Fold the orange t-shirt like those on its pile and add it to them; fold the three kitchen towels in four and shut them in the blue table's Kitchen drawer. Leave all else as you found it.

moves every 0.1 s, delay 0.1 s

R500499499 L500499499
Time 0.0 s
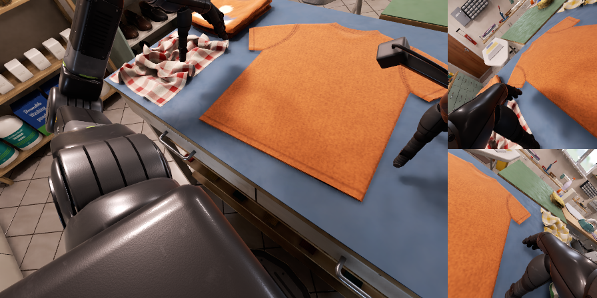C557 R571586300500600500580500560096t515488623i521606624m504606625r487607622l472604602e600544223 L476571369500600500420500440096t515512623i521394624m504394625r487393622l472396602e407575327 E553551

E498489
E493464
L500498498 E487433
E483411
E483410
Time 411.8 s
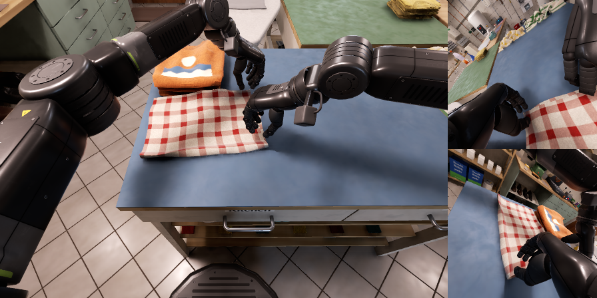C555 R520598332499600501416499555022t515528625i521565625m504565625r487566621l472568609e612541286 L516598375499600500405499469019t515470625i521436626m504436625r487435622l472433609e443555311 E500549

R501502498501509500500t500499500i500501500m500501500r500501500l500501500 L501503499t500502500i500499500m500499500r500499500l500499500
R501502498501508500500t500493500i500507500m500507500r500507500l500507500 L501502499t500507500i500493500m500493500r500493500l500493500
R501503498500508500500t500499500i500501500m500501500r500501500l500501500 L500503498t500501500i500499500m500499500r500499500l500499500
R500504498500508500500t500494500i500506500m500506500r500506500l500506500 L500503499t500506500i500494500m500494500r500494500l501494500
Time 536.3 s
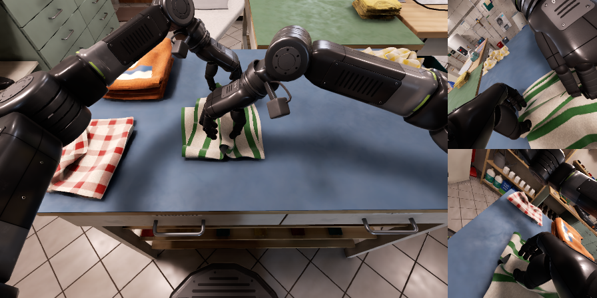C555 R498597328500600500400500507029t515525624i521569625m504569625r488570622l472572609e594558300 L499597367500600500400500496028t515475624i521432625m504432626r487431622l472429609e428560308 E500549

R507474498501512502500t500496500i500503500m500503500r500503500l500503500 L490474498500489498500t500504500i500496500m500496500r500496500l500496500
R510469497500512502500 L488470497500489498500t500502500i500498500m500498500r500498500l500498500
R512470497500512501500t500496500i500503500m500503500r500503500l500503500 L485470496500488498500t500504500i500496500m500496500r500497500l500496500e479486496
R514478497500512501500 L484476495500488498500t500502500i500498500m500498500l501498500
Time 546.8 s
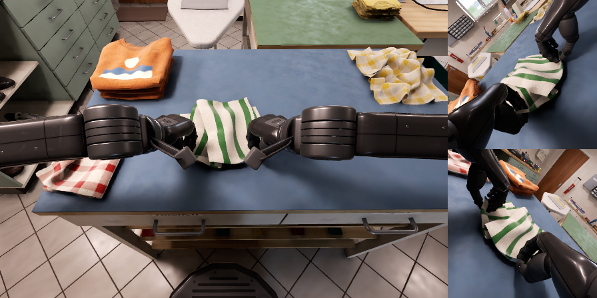C555 R519605321498600506458494591001t516542622i521557624m504559624r488555622l472558610e610559288 L476605322503600506458506410001t516457621i521442624m504441624r488444622l473441609e385565286 E500549

R508486505504503501500 L492486505503497499500e495490496
R509483506504503502500t500505499m500498500l500499500 L492483507503497499500
R511481507504503502500i500496499 L491482508504497498500
R511481508503503501500i500495499 L490481508504497498500
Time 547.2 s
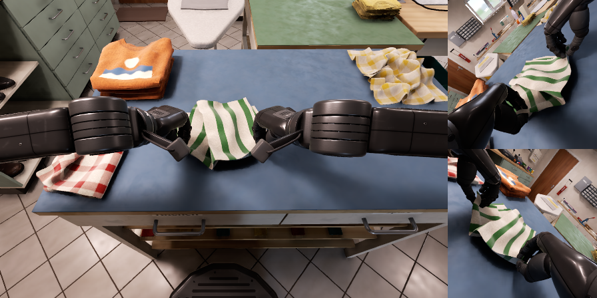C555 R523599324496599511462488592001t516542622i521558625m504559624r488555622l472557610e613557286 L473599325504599510462511408001t516457621i521442624m504441624r488444622l473441609e383561284 E500549

R510480509503503501500t500505498m500497499r500499500l500499500 L489480509504497499500
R510479510503503501500i499494498r500498500e508488493 L490479509503497499500m500501500
R510478510504503502500t500506498i499494498l500499500 L490478510503497499500
R509478510504503501500 L491478509504497499500
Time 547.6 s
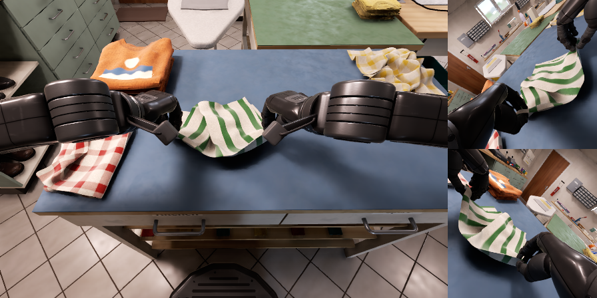C555 R527592328495599515466484593001t516542622i521558625m504558624r487554622l472556610e616553283 L469592329505599515466516407001t516457621i521442624m504441624r488444622l473441609e380558282 E500549

R507479509504503501500 L492479509504497499500
R505480510503503501500 L494479509504497498500t500496499
R504480510503502502500 L495480509503498498500
R503480510504501501500 L496480509504498499500
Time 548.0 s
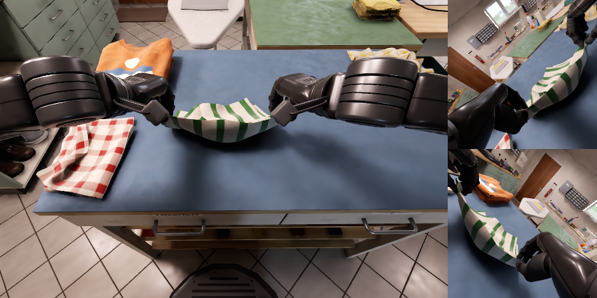C555 R529584333494598520470479593001t516542622i521558625m504558624r487554622l472556610e617551282 L466584333507598520470521407000t516457621i521442624m504441624r488444622l473441609e379556281 E500549

R503480509504501501500l501499500 L497480509504499499500i500504499r500501500l500501500
R503479509504501501500 L497479509504499499500
R503479510504501501500 L497479509503499499500m500501500
R503479510504501501500 L497479509504499499500
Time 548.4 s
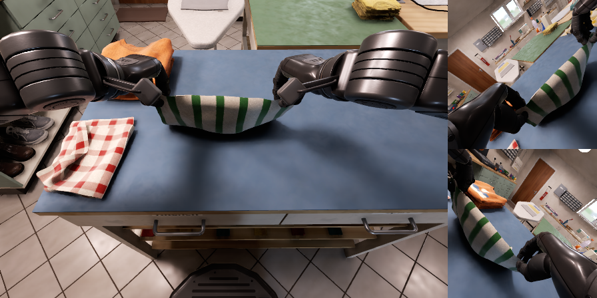C555 R530576337493597525471474592001t516542622i521558625m504558624r487554622l473555610e617549282 L465576337508597525471526408000t516457621i521442625m504441624r488444622l473442609e379554281 E500549

R502479511504502501500 L498479510504499499500
R502478510504502501500e498490501 L498479511504499499500i499505499e501491502
R502478510504501501500 L498479511504498499500
R502478511503501501500 L498478511504498499500t500496499l500501500
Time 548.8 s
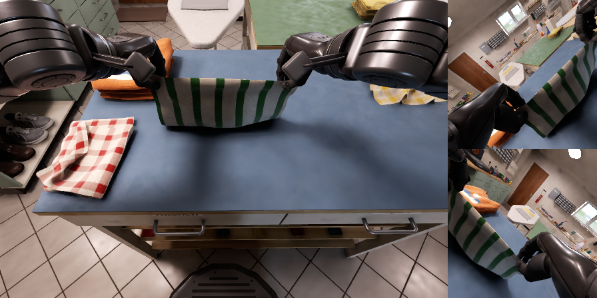C555 R531568341492595530474469591001t516542622i521558625m504558624r488554622l473555609e616545282 L464568342509595530473531409000t516457621i521442625m504442624r488445622l473442609e380550281 E500549

R502478512503501501500 L498477511504499499500m500501500r500501500
R502478512504501501500 L498477512503499499500
R501477512504501501500 L499477512504499499500t501495499i500506498l500501500
R501476512504501501500 L499476513504499499500m500501500r500501500
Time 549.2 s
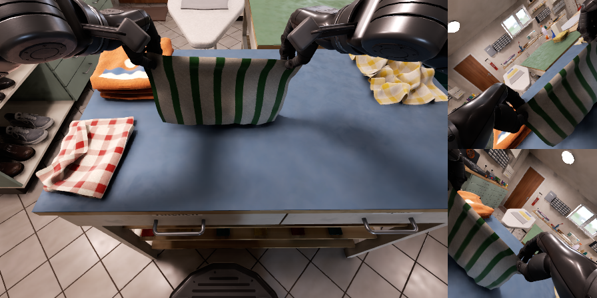C555 R531560347491593534475464590001t516542622i521558625m504558624r488554622l473555609e615543283 L464560347509594534475535410000t516457622i521442625m504443624r488445622l473443609e381548283 E500549

R501476512504502501500 L500476513504499499500
R501476512504502501500 L500476513504498499500t500495498i500507498m500502500r500501500l500501500
R500476513504501501500 L501476513504498499500t500494498
R500477512504501501500e495490503 L501477513504499499500r500501500
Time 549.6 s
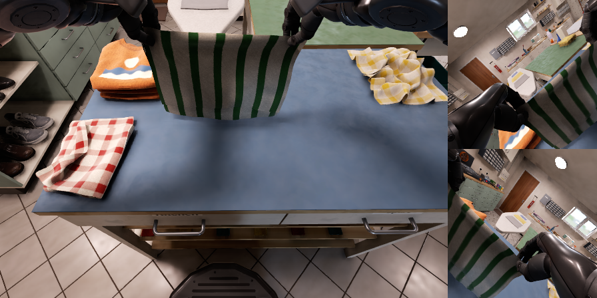C555 R531551352490592539477460589001t516542622i521558625m504558624r488553622l473555609e613540285 L464551352510592539477540411000t516456622i521442626m504443625r488446622l473445609e384545286 E500549

R500485508 L501484508i499508497l500501500
R500493502 Lm500502499r500501500
R500498499
hold
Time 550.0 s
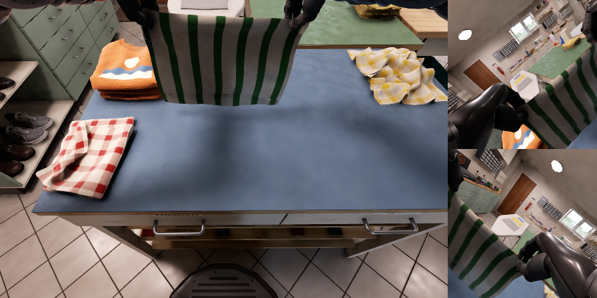C555 R531547354490591541478458588001t516542622i521558625m504558624r488553622l473555609e612538286 L464547355510591541478542412000t516456622i521442625m504443625r488447622l473445609e385544287 E500549

hold
R500499499
hold
hold
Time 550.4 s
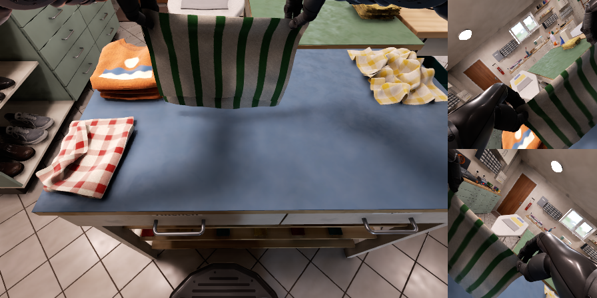C555 R531547354490591541478458588001t516542622i521558625m504558624r488553622l473555609e612538286 L464547355510591541478542412000t516456622i521442625m504443625r488447622l473445609e385544287 E500549

hold
hold
hold
hold
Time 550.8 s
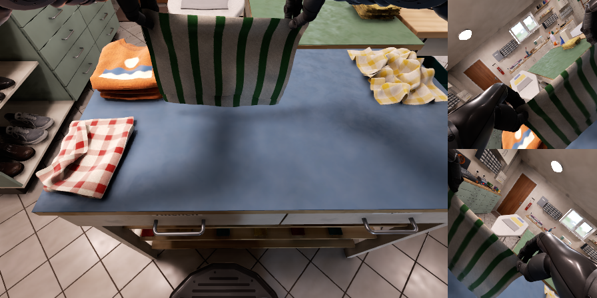C555 R531547354490591541478458588001t516542622i521558625m504558624r488553622l473555609e612538286 L464547355510591541478542412000t516456622i521442625m504443625r488447622l473445609e385544287 E500549

hold
hold
hold
hold
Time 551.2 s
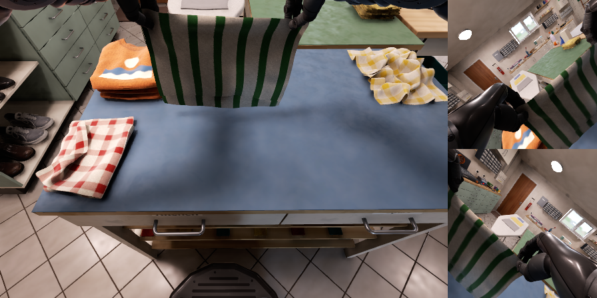C555 R531547354490591541478458588001t516542622i521558625m504558624r488553622l473555609e612538286 L464547355510591541478542412000t516456622i521442625m504443625r488447622l473445609e385544287 E500549

hold
hold
hold
hold
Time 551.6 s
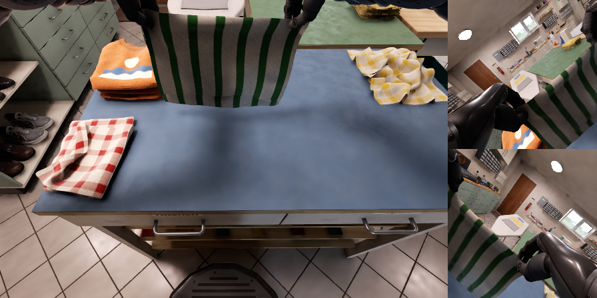C555 R531547354490591541478458588001t516542622i521558625m504558624r488553622l473555609e612538286 L464547355510591541478542412000t516456622i521442625m504443625r488447622l473445609e385544287 E500549

hold
hold
hold
hold
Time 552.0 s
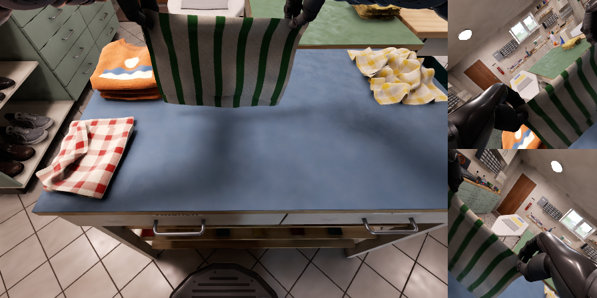C555 R531547354490591541478458588001t516542622i521558625m504558624r488553622l473555609e612538286 L464547355510591541478542412000t516456622i521442625m504443625r488447622l473445609e385544287 E500549

hold
R500494504 L499494504
R500489509 L499489509e504494503
R500486512 L500485512e505492504
R500487511 L500487511e507492505
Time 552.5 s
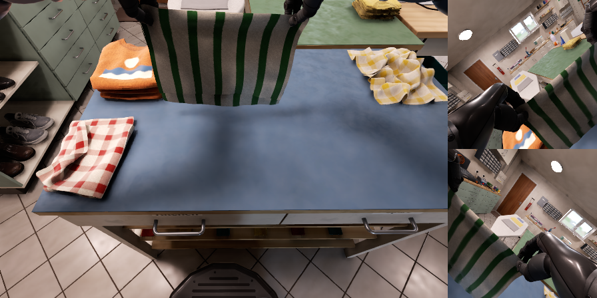C555 R531545357490591541478458588001t516542622i521558625m504558624r488553622l473555609e611537287 L464545357510591541478542412000t516456622i521442625m504443625r488447622l473446609e386542288 E500549

R500491506 L500491507
hold
R501498499
L500498498
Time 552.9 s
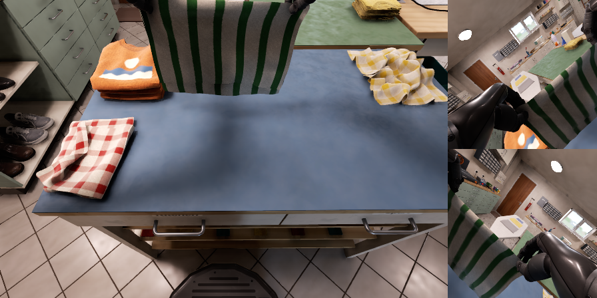C555 R531542359490591541478458588001t516542622i521558625m504558624r488553622l473555609e610536287 L464542360510591541478542412000t516456622i521442625m504443625r488447622l473446609e388541288 E500549

hold
R500499499
hold
hold
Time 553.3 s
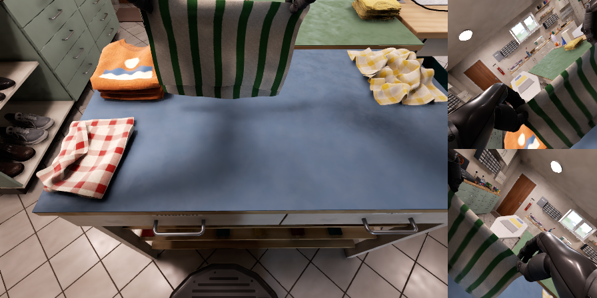C555 R531542360490591541478458588001t516542622i521558625m504558624r488553622l473555609e610536288 L464542360510591541478542412000t516456622i521442625m504443625r488447622l473446609e387541288 E500549

hold
hold
B499498504
B496494511
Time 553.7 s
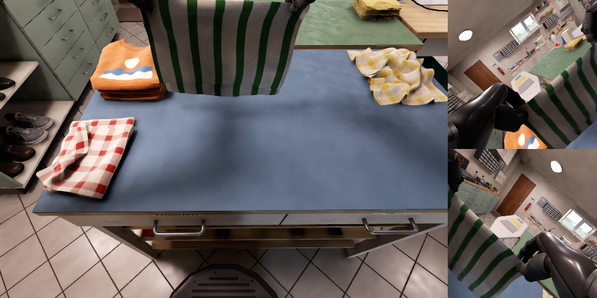C555 R531542360490591541478458588001t516542622i521558625m504558624r488553622l473555609e610536288 L464542360510591541478542412000t516456622i521442625m504443625r488447622l473446609e388541288 E500549

B492489521
B488483530
B485478540
B482473550
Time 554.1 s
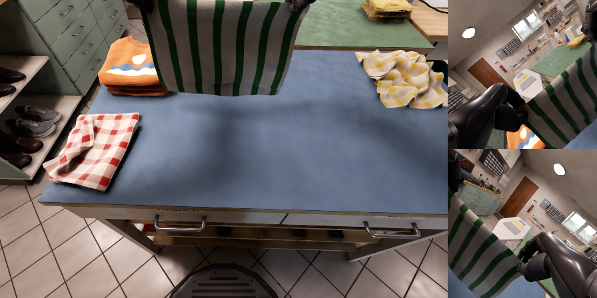C555 R531542359490591541478458588001t516542622i521558625m504558624r488553622l473555609e611536288 L464542359511591541478542412000t516456622i521442625m504443625r488447622l473446609e388541285 E500549

B480469557
B478464564
B476460571
B474457577
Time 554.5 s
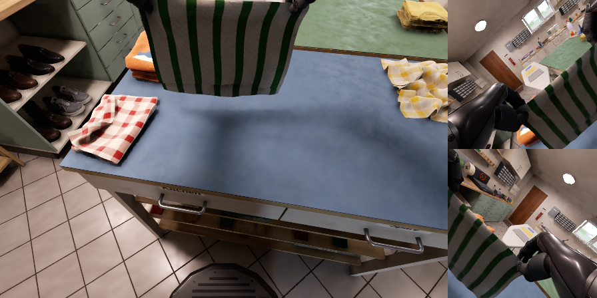C555 R531542359490591541478458588001t516542622i521558625m504558624r488553622l473555609e610536289 L464542360510591541478542412000t516456622i521442625m504443625r488447622l473446609e388541284 E500549

B472455580
B471453583
B471452585
B472451587
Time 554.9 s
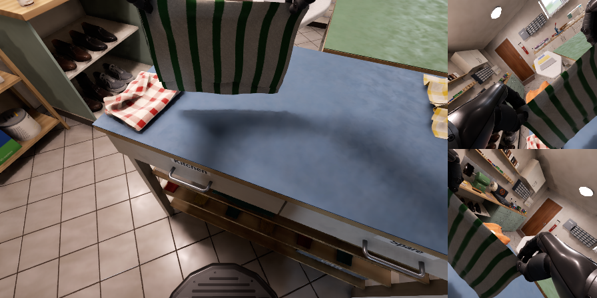C555 R531542360490591541478458588000t516542622i521558625m504558624r488553622l473555609e610536290 L464542360510591541478542412000t516456622i521442625m504443625r488447622l473446609e388541284 E500549

B472451586
B471452586
B472455582
Li500508498 B473456579
